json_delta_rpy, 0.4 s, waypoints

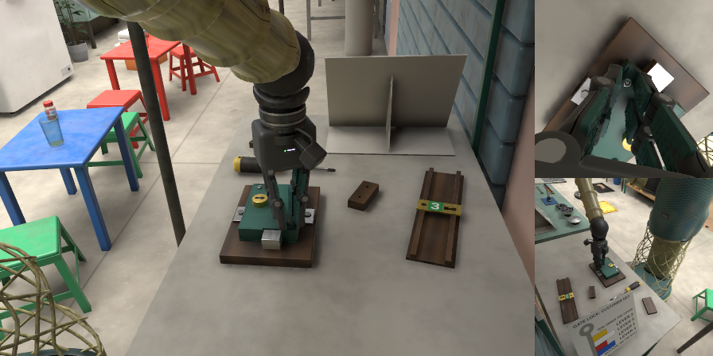R 694 -118 863, -2 -1 -100, -99 -15 2, 16. Camera 638 -699 1276, 4 85 -52, 99 -10 -8

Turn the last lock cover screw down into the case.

{"arm": {"position": {"x": -6.9, "y": -4.4, "z": -0.5}, "rotation": {"roll": 0.6, "pitch": -0.1, "yaw": 48.8}}}
